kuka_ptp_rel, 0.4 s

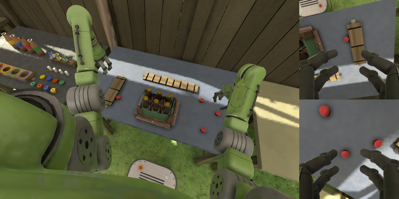R joints 8 16 40 54 127 141 78, 585 -261 158, 1 2 -100, 76 65 2, 41, tips 18 -29 147, 18 29 147, -18 29 147, -18 -29 147. L joints 29 6 89 23 75 -164 -57, 494 423 312, 0 -1 -100, 22 98 0, 42, tips 19 29 147, 18 -29 147, -18 -29 147, -18 29 146. Torso joints 782. Base. Camera 99 22 814, 49 16 -85, 32 -95 0

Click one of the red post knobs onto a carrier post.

R: PTP_REL {A1 3.19, A2 7.23, A3 -14.85, A4 -3.49, A5 11.58, A6 -18.51, A7 5.17}
L: PTP_REL {A1 0.06, A2 -0.07, A3 0.09, A4 0.00, A5 0.05, A6 -0.02, A7 -0.03}
L: GRIP(42.2)
